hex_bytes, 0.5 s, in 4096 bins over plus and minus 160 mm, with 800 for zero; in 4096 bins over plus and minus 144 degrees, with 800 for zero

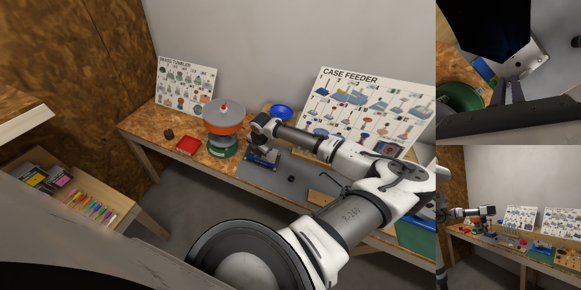R 192 609 458, 16 98 13, 62 0 -78, 13. Base. Camera 669, 0 77 64, 100 0 0

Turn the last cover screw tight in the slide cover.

7F17E97F68647FD5FBEB4800800800
